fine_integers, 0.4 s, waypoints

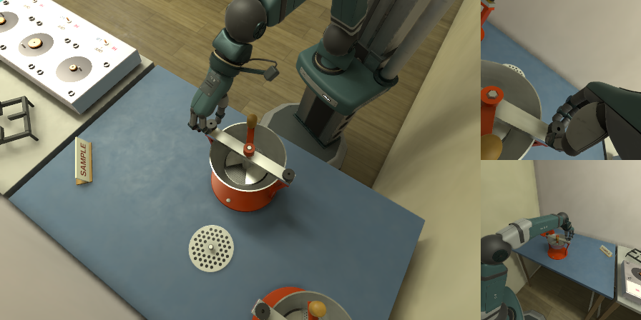R 645 120 204, 0 0 -100, 99 17 0, 19, tips 15 29 124, 21 62 125, 4 63 125. Camera 799 433 741, -26 -34 -90, -83 56 3
64527,11962,20429,-20224,-23979,-26,1850,1521,2906,12425,2099,6201,12489,370,6312,12515

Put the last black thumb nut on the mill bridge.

64640,12137,20029,-20190,-23986,-57,358,1625,4402,12020,2046,5420,12302,412,5733,12311
